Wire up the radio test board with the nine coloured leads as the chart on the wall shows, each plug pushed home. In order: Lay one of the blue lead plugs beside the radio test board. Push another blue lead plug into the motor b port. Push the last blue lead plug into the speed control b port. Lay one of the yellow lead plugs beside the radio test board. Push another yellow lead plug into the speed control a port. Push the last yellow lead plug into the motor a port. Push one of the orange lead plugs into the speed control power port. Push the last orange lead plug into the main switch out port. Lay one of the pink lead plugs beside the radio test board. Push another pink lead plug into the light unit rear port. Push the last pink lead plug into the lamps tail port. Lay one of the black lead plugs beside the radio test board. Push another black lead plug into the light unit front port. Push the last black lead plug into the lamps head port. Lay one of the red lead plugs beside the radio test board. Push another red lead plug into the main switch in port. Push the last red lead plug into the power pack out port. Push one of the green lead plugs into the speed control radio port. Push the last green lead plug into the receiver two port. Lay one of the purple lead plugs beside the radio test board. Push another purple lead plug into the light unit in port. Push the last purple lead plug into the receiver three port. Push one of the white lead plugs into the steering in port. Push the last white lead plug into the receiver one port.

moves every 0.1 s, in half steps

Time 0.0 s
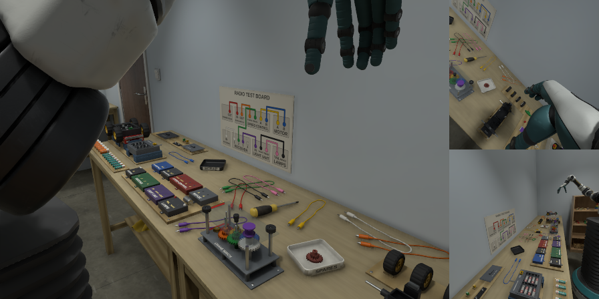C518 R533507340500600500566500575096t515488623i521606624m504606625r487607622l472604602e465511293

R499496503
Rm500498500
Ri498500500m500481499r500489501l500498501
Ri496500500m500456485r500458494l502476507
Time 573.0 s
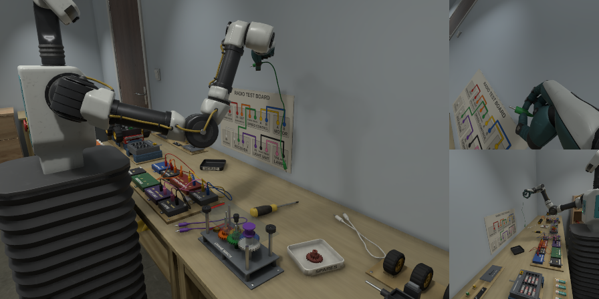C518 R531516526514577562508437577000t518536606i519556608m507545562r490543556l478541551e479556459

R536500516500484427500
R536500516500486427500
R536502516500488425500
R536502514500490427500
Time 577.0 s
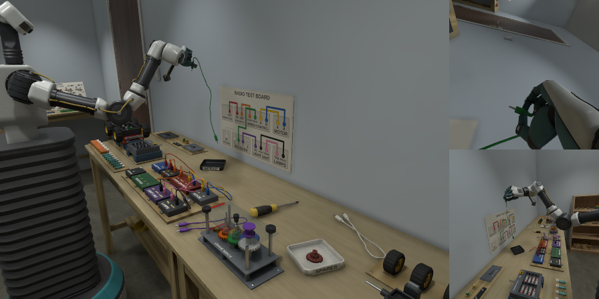C518 R463516616566535567442467574000t518536606i519556608m507545562r490543556l478541551e390558547

B489554499
B491549500
B492545500
B493539500
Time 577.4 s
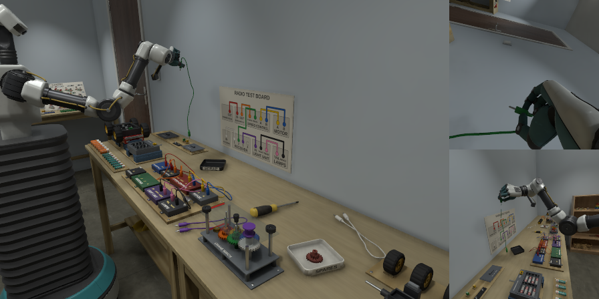C518 R445516633566535567442467574000t518536606i519556608m507545562r490543556l478541551e375558562

B493534500
B494529500
B496523500
B497518500
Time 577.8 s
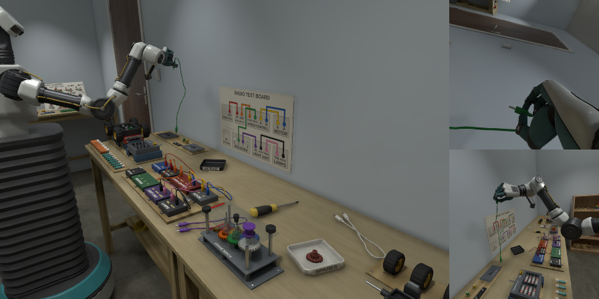C518 R437516641566535567442466574000t518536606i519556608m507545562r490543556l478541551e365558571

B498511500
B499505500
hold
hold
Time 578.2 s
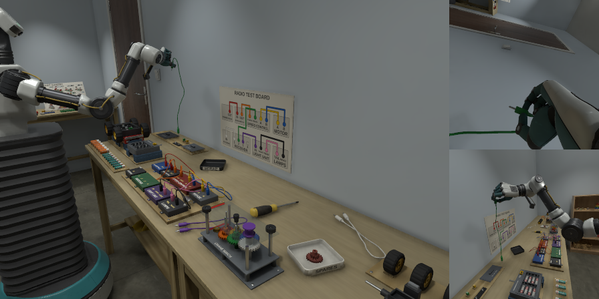C518 R434516644566535567442466574000t518536606i519556608m507545562r490543556l478541551e363558573

hold
hold
hold
hold
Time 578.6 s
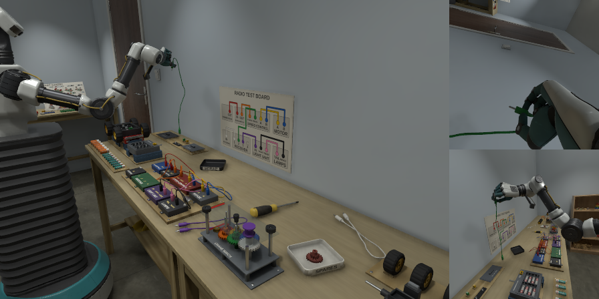C518 R434516644566535567442466574000t518536606i519556608m507545562r490543556l478541551e363558573

hold
hold
hold
hold
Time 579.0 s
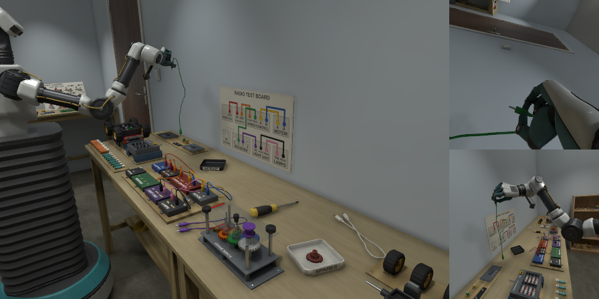C518 R434516644566535567442466574000t518536606i519556608m507545562r490543556l478541551e363558573

hold
hold
hold
hold
